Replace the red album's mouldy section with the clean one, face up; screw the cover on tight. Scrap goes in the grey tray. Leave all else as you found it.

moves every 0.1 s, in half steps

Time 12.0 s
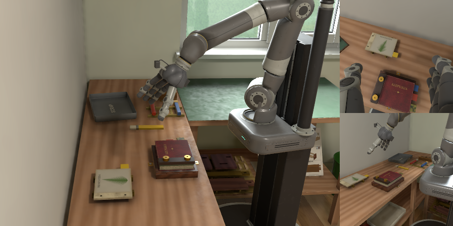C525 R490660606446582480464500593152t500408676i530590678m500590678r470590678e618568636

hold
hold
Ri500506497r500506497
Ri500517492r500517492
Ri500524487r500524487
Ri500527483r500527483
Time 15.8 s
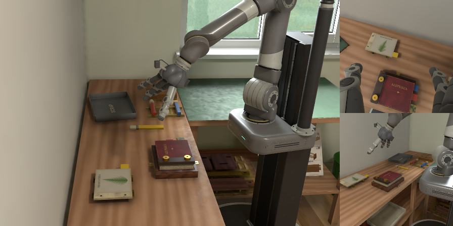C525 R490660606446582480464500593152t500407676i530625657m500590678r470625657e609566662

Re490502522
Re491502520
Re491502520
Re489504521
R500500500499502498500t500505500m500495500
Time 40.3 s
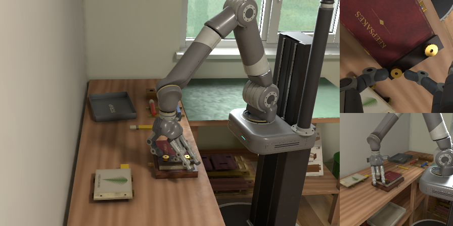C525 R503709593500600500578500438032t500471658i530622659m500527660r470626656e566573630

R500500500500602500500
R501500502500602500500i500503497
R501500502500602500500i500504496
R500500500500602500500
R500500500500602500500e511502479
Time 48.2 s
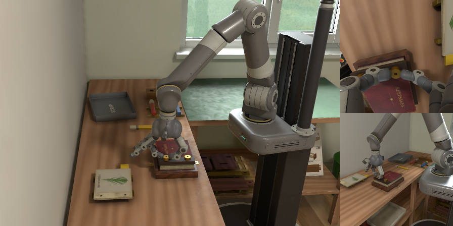C525 R503709593500600500400500507017t500478657i530625657m500518660r470625657e572574618

R500500504500402500500
R500500504500402500500
R499500503500402500500
R499500503500402500500e493500511
R498500504500402500500
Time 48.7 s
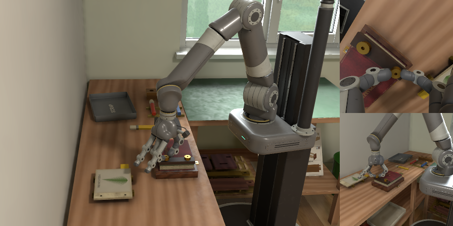C525 R503709593500600500437500422017t500478657i530625657m500518660r470625657e570573623

R498500504500402500500
R498500504500402500500
R498500504500402500500
R499500503500404500500
R499500503502404499500
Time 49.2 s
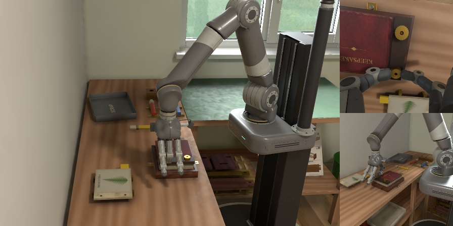C525 R503709593500600500528500404017t500478658i530625657m500518660r470625657e568573627

R499500503502402499500
R498500501500402500500
R498500501500402500500
R498500501500402500500e492502507
R499500498502408499500
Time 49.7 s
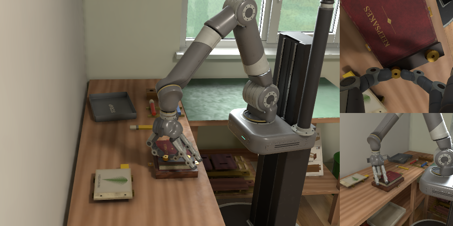C525 R503709593500600500595500468017t500478658i530625657m500518660r470625656e566573631

R499500498502444499500
R499500498499482498500
hold
R500500500500502500500
Rt500514493m500477487r500502498
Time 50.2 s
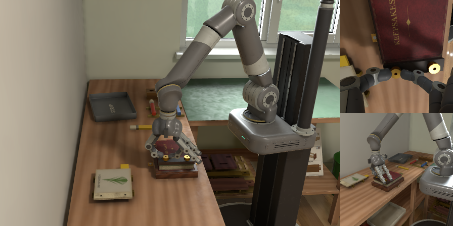C525 R503709593500600500600500493017t500478658i530625657m500518660r470625656e565573632

R499500498500506500500t500505498m500491497r500501499
R499500498500508500500t500499500m500501500r500501500
R500500500500508500500t500498500m500502500
R500502500502508499500t500496499m500503499
R500502500502516499500t500496499m500503499
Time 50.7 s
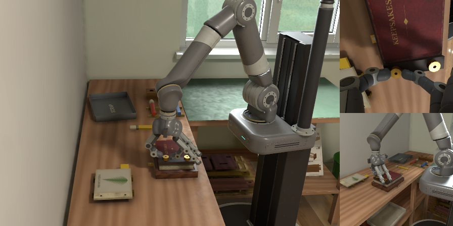C525 R503709593500600500599500488022t500476658i530625657m500521661r470625656e565573632

R498502501500530500500t500492500m500507500
R500500500498560501500t500496501m500506500r500500501
R501500502500590500500m500504500
R501500502499602498500
R500500500499602498500
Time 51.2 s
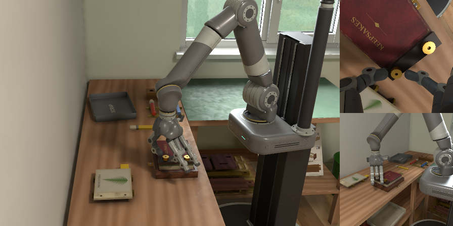C525 R503709593500600500571500430034t500470658i530625657m500527660r470625657e566573629

R500500500500602500500
R500500500500602500500
R500500500500602500500
R500500500500602500500e514502480
R500500500500602500500
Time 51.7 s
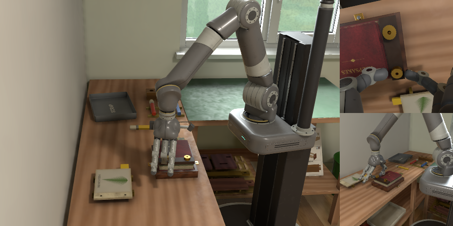C525 R503709593500600500480500402034t500470658i530625657m500528660r470625657e569573625

R502498499500602500500
R501498502500602500500
R501500502500602500500
R500502500500602500500
R500500500500602500500
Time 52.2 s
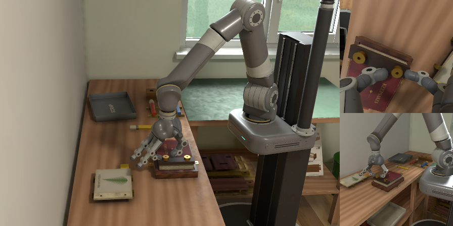C525 R503709593500600500407500464034t500470658i530625657m500528660r470625657e571574621

R500500500500602500500
R500500500500602500500e514504473
R500500500500602500500
R502500499500602500500
R500500500500602500500
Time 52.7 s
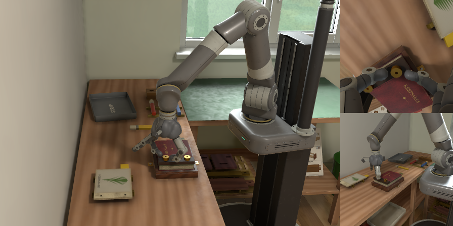C525 R503709593500600500419500559034t500470658i530625657m500528660r470625657e575575614

R500500500500602500500
R500500500500602500500
R500500500500602500500
R500500500500602500500e520514460
R500500500501602502500
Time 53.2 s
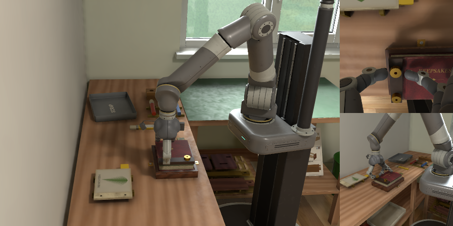C525 R503709593500600500506500600034t500470658i530625657m500528660r470625657e579578606

R502502499500600500500
R500502500500600500500
R498500501502602499500
R500500500500602500500
R500500500500602500500
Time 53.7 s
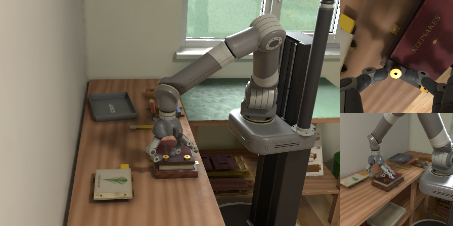C525 R503709593500600500587500549034t500470658i530625657m500528660r470625657e585585592

R501500502500602500500
R500502500500600500500
R500500500500594500500
R500500500500558500500
hold
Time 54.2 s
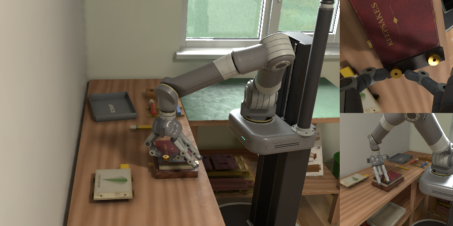C525 R503709593500600500594500467034t500470658i530625657m500528660r470625657e590596578

hold
hold
Rt500506500m500496500
Rt500507500m500495500
Rm500495500
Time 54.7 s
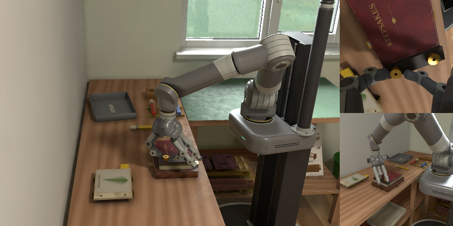C525 R503709593500600500594500467027t500474658i530625657m500525660r470625657e590596578

Rm500495500
Rt500502500m500495500
Rt500497500m500495500
Rt500498499m500499499
Rt500506496i500498502m500489494r500498501
Rt500514492i500494505m500479487r500495504
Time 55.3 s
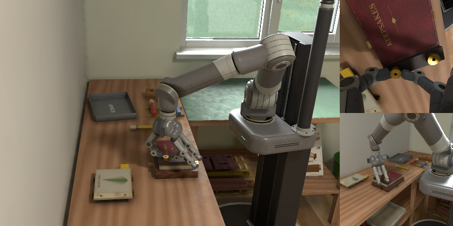C525 R503709593500600500594500467020t500476658i530625657m500519660r470624658e590596578

Rt500518490i500491508m500472482r500492507
Ri500492507r500493506
Rt500518491i500492506m500472483r500494504
Ri500492506m500472482r500495504
Ri500494504r500495503
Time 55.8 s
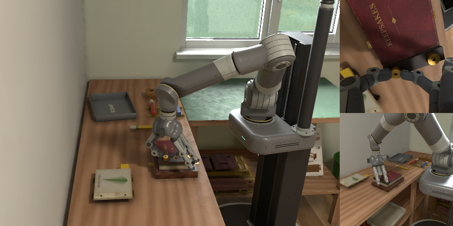C525 R503709593500600500594500467016t500478657i530611668m500518659r470611668e590596578

Rm500471481r500494504
Ri500507495r500509493
Ri500512490r500513490
R498500501500500500500i500513490r500513490
Ri500512490r500511490
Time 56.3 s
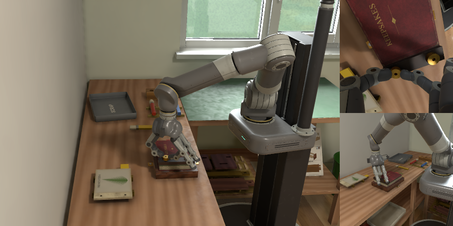C525 R503709593500600500594500467016t500479657i530616664m500518660r470619662e590596578

Ri500506495
Ri500502498
Ri500499501
hold
hold
hold
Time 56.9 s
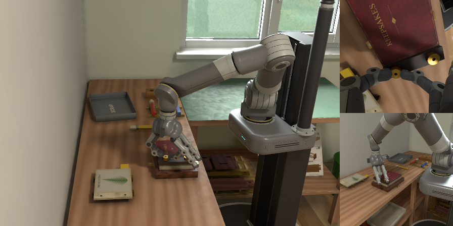C525 R503709593500600500594500467016t500479657i530622660m500518660r470626655e590596578

R498500501500456500500
R498500501500412500500
R500500500500398500500
R500500500500396500500
R500500500500398500500
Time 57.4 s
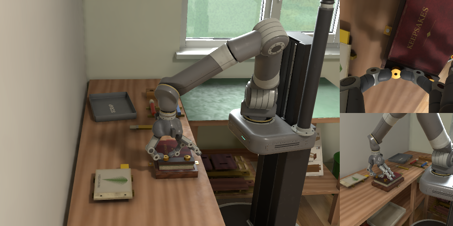C525 R503709593500600500588500548016t500479657i530622660m500518660r470626655e586586590

R502500499500398500500
R502500499500398500500
R502500499502398499500
R502500499502398499500
R503500501500398500500
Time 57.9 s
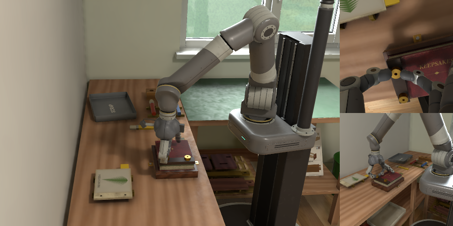C525 R503709593499600500507500600016t500479657i530622660m500518660r470626655e580579604

R503500501500398500500
R503500501500400500500
R501500502500400500500
R502500503502398499500
R502500503502398499500
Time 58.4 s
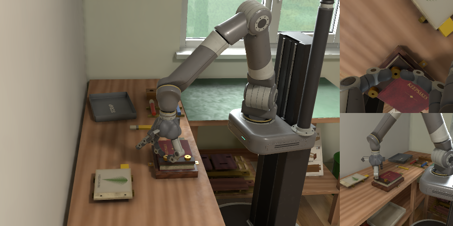C525 R503709593500600500420500560016t500479657i530622660m500518660r470626655e575575614

R502500503500398500500
R502500503500398500500
R500500504500400500500
R500500504500400500500
R502500503500398500500
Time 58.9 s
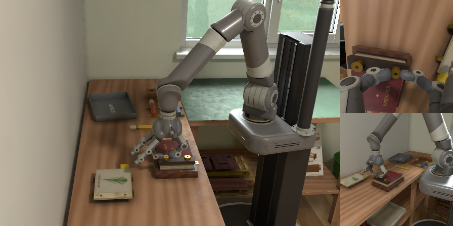C525 R503709593500600500406500466016t500479657i530622660m500518660r470626655e572574620

R500500504500398500500
R500500504500400500500
R498500504500398500500
R498500504502398499500
R498500504502398499500
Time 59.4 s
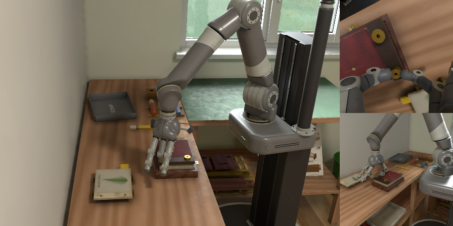C525 R503709593500600500478500402016t500479657i530622660m500518660r470626655e569573625

R498500504500400500500e493500509
R498500504500400500500
R499500503500398500500
R498500504499398498500
R499500503502398499500
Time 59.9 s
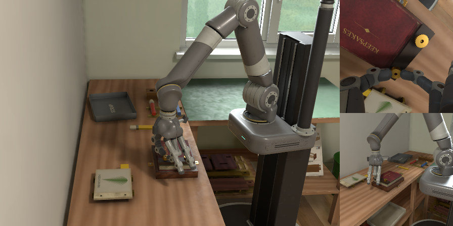C525 R503709593500600500570500429016t500479658i530622660m500518660r470626655e567573629

R500500500502398499500
R500500500500404500500
R498496501500426500500
R500490500500450500500
R500482500500474500500
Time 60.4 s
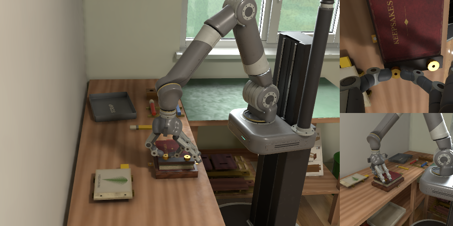C525 R503707593500600500600500492016t500479658i530622660m500518660r470626655e566573633

R500476500
R500482500
hold
hold
R496500481499518498500
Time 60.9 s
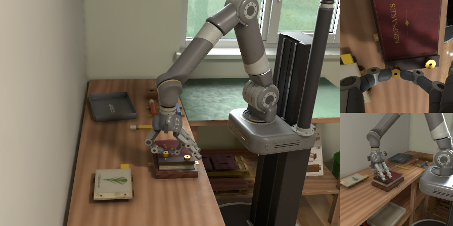C525 R503704593500600500600500491016t500479658i530622660m500518660r470626655e567572634

R491500461500538500500
R484500439502558499500
R479500422500572500500
R476500414498578501500e481524441
R478502413498580501500
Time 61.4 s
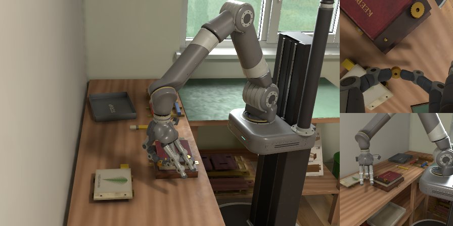C525 R498704573500600500575500433016t500479658i530622660m500518660r470626655e562577623

R480514416498576501500
R482532431500564500500
R491556461500536500500
R497572488498512501500
R501574502
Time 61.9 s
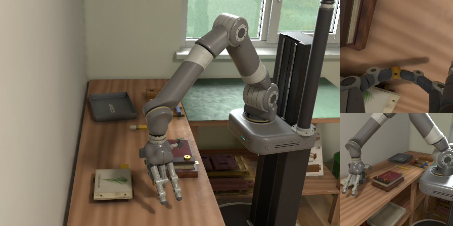C525 R495718561501600501543500410016t500479658i530622660m500518660r470626655e555586609

R499566503
R500548500
R501528502
R501512502
hold
hold
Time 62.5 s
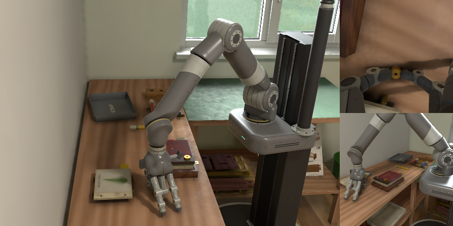C525 R495727561500600500544500410016t500479658i530622660m500518660r470626655e551590606

Rt500509496m500484492
Rt500501500m500499500
Rt500498500m500501500
Rt500497500m500503500
Rt500496500m500503500
Rt500492501i500501499m500508500
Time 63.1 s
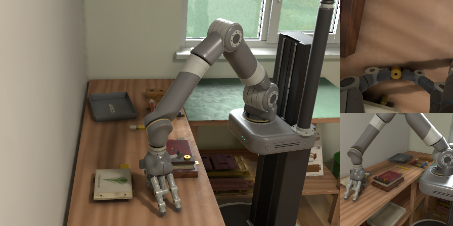C525 R495727561500600500544500410022t500476658i530622660m500521660r470626655e551590606

Rt500493500i500502498r500499501
Rt500496500
Ri500503497m500502500
Ri500504496r500499501
R500488500i500505496
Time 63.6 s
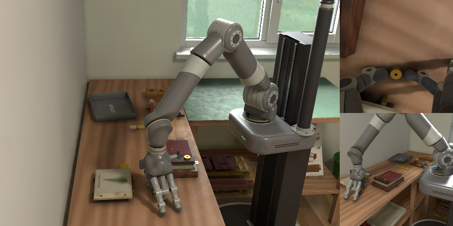C525 R495727561500600500544500410034t500470657i530621660m500528660r470625656e551590606

R500470500
R501446502
R501422502i500501499
R502416503500514500500
R505426509500538500500
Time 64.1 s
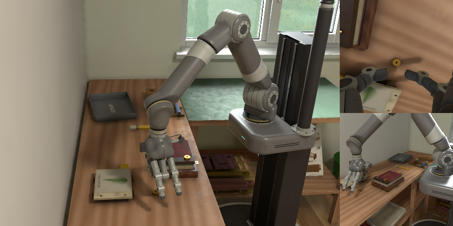C525 R495709562500600499536500407034t500470658i530625657m500528660r470624656e557583611

R513448513502566499500
R517472520501588497500e538484498
R518490522499598498500
R520498521500602500500
R521500523502604499500
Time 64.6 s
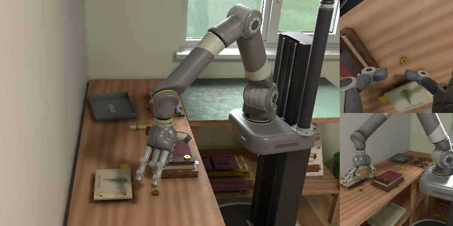C525 R500704567500600499450499413034t500470658i530625657m500528660r470624656e567578612

R521500523500602500500
R519500524500602500500
R519500524500602500500
R519500524500602500500
R519500524500602500500e528494492
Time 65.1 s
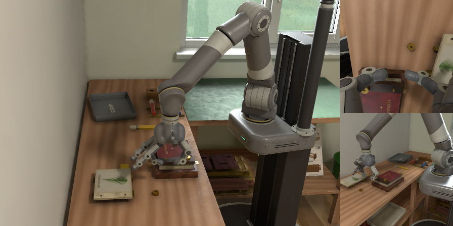C525 R505704574499600500400499495034t500470658i530625657m500528660r470624656e575576612

R521500523499604498500
R520500521499602498500
R519500524500602500500
R519500524502602499500
R521500523502602499500
